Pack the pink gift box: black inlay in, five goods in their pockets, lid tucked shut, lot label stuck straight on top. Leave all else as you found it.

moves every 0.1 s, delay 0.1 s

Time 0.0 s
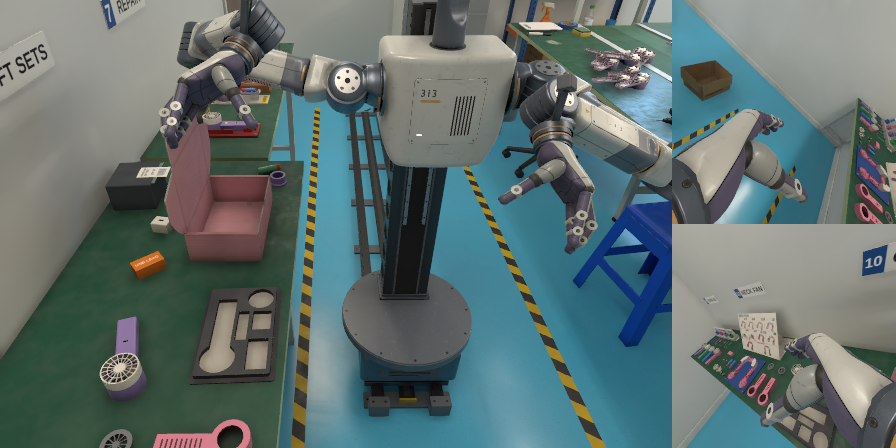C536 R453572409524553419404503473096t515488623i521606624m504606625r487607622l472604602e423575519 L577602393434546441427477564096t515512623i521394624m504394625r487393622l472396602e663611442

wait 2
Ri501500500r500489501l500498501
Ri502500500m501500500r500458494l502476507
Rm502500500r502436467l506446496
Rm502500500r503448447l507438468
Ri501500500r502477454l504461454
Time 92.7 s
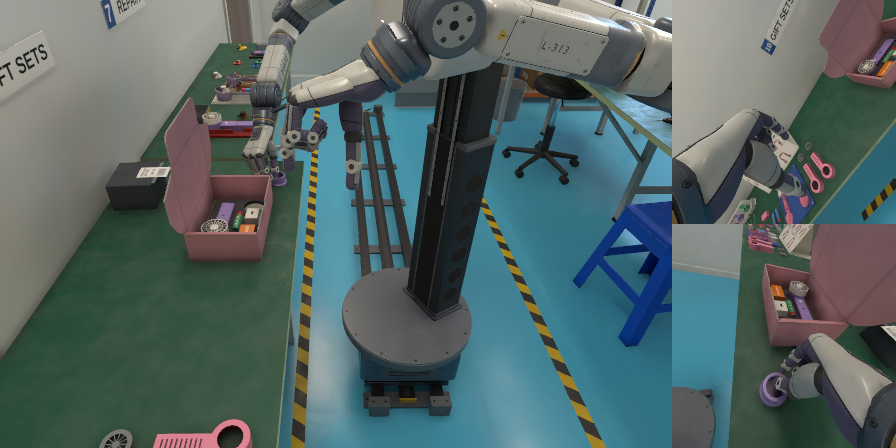C536 R456660520530594483451500413000t515538625i516556626m506543574r490540566l479539559e466579623 L491569374478594474595514471052t515506625i521423626m506456574r490460566l479461560e602544391

Rt501511495i502489495m500500497r500500497l501500497
Rt501512495m500500497
R500499500t501512496m500500497r500500497
R500494500m500500497r500500497l501500497
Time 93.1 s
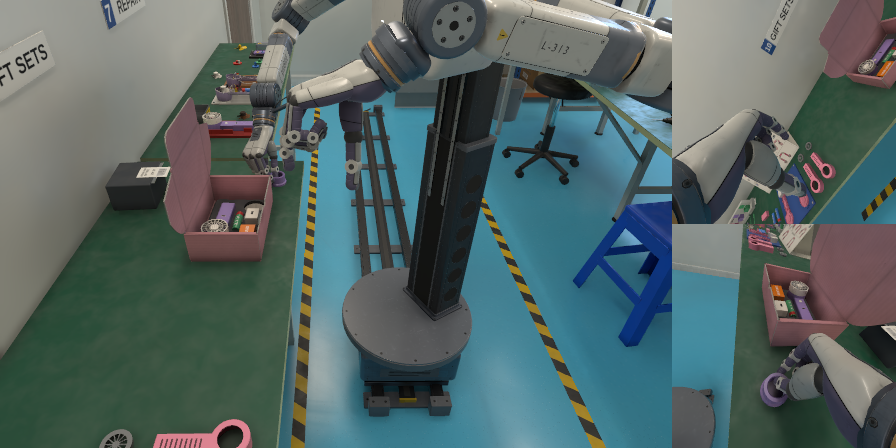C536 R456660520530594483451500413000t515539624i517555625m506543572r490540563l479539557e466579623 L491569374478594474595514471052t515506625i521423626m506456574r490460566l479461560e602544391

R499486499i501489496m500500497
R495474495501499498500m500500497r500500497
R491465489502498496500m500500497r500500497l500500498
R486460482503496494500
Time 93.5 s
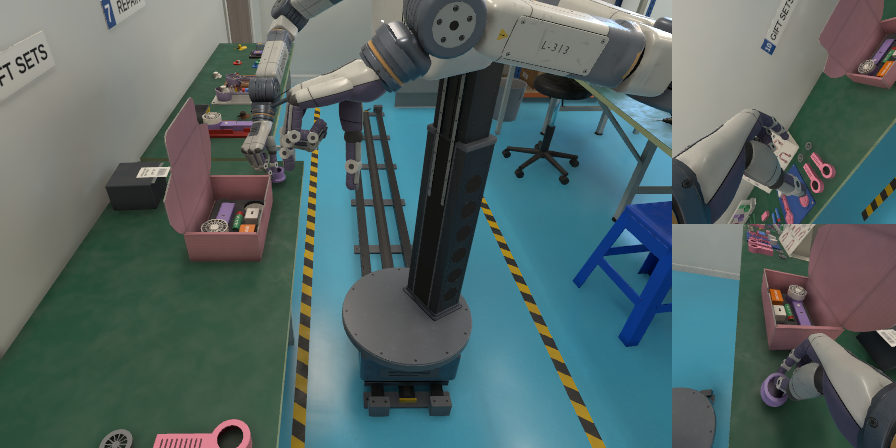C536 R456656520530594483451500413000t515539624i517555625m506544569r490540561l479539555e465577624 L491569374478594474595514471052t515506625i521423626m506456574r490460566l479461560e602544391

R484459474503496494500t502511496m500500497r500501498l500501498e478494481
R484461466502497495500
R487466461502498497500
R491474456501500499500m500501498r499501499l500501499
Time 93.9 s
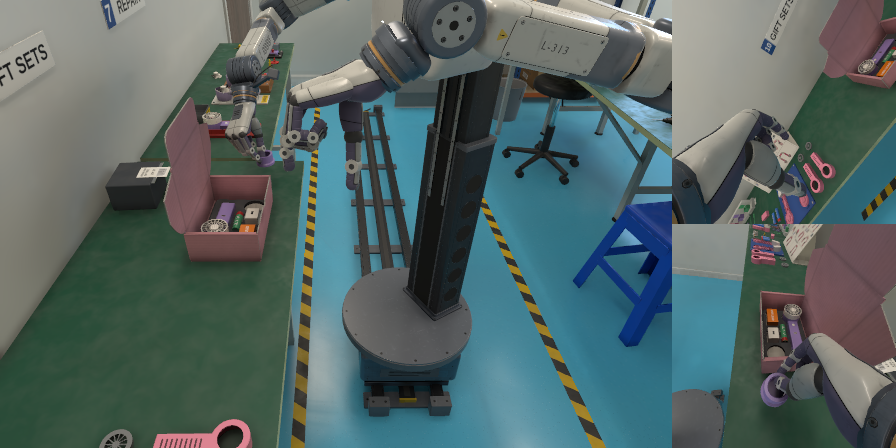C536 R450638510538592489456507411000t515539624i517555625m506544565r491540558l479540552e457575617 L491569374478594474595514471052t515506625i521423626m506456574r490460566l479461560e602544391

R493484453499502501500
R494502455498503504500
R494518462497504506500r500501499l500501499
R495525478497504506500
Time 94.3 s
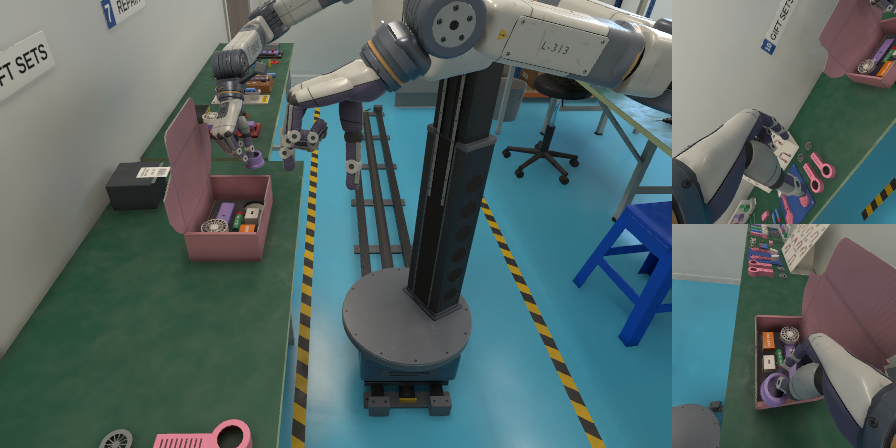C536 R446632492537592488454507411000t515540624i517555625m507545563r490541557l479541551e451581601 L491569374478594474595514471052t515506625i521423626m506456574r490460566l479461560e602544391

R496523494497504505500
R498515502498503504500
hold
hold
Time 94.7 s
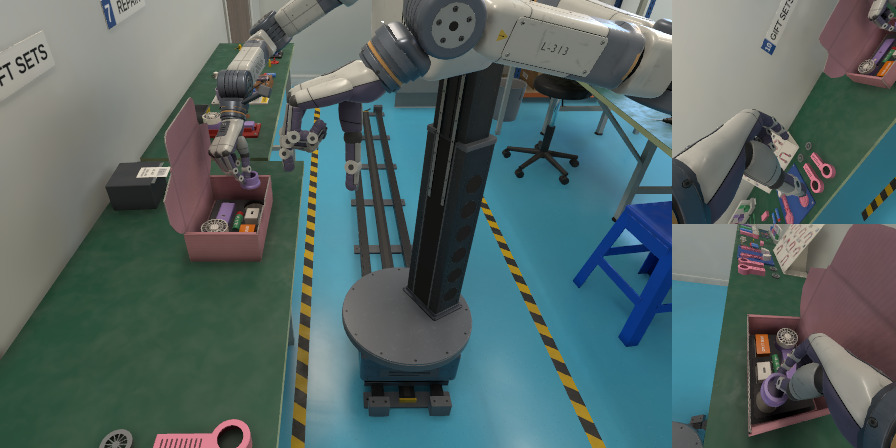C536 R444640486530594483450501413000t515539624i517555625m507545563r490542556l478542551e453587597 L491569374478594474595514471052t515506625i521423626m506456574r490460566l479461560e602544391

R499500500
hold
R500506500
R501515499500501500500
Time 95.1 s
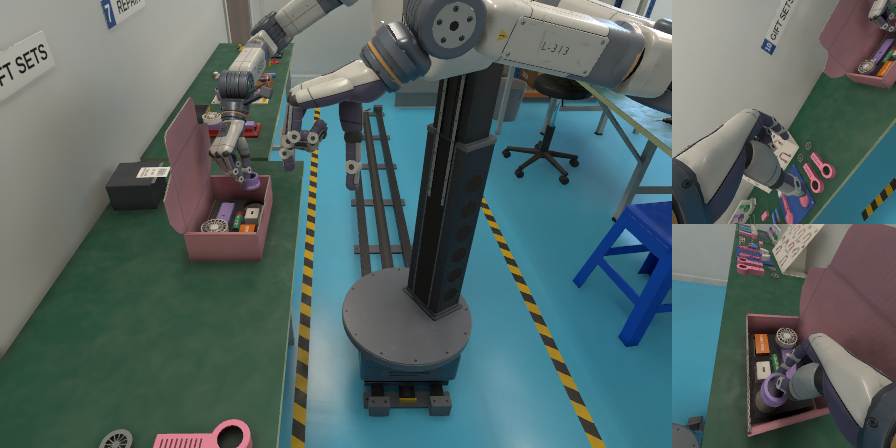C536 R444641486530594483450500414000t515539624i517555625m507545563r490542556l478542551e453587597 L491569374478594474595514471052t515506625i521423626m506456574r490460566l479461560e602544391

R502525499501502500500
R501531499
R501528500
R500520500
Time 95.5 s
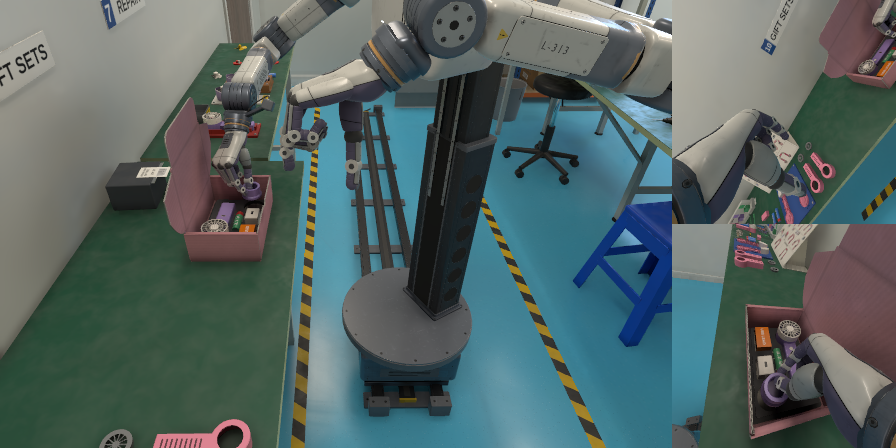C536 R444649486529594483448501415000t515539624i517555625m507545563r490542556l478542551e455591596 L491569374478594474595514471052t515506625i521423626m506456574r490460566l479461560e602544391

R500512500
R500510500
R500509500
R500509500
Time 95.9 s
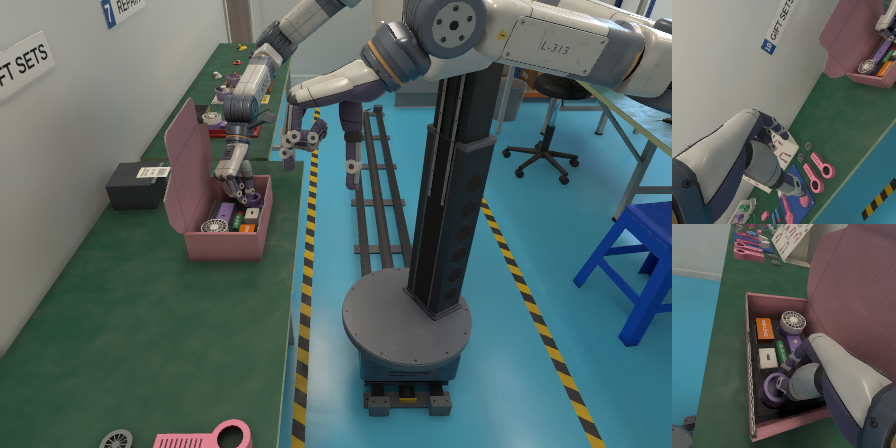C536 R445656486529594483448501415000t515539624i517555625m507545563r490542556l478542551e456593594 L491569374478594474595514471052t515506625i521423626m506456574r490460566l479461560e602544391

R500507500
hold
hold
Rt502508497i501492497r500501500
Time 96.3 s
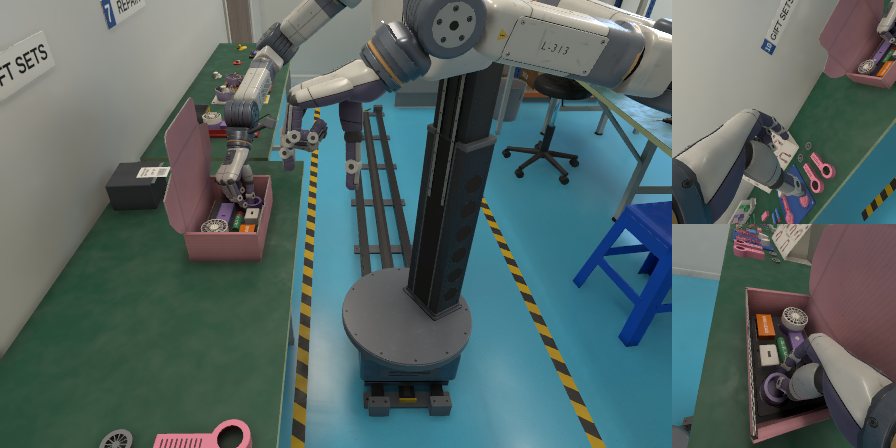C536 R445659486529594483448501415000t515539624i517555625m507545563r490542556l478542551e457594594 L491569374478594474595514471052t515506625i521423626m506456574r490460566l479461560e602544391

Rt501503499i500497499
Rt500499500i500501500r500499500
Rt500497500i500503500r500499500
Rt500495500i500505500
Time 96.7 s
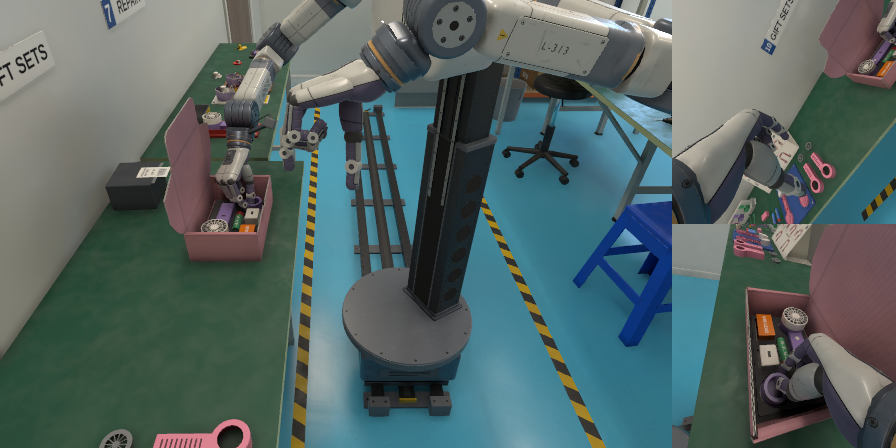C536 R445659486529594483448501415000t515538624i516556625m507545563r490542556l478542551e457594594 L491569374478594474595514471052t515506625i521423626m506456574r490460566l479461560e602544391

hold
Rm500500502r500500501l500499501
Rt500498500i499501500m500499505r500498503l500499503
Rm500499504r500499506l500499503
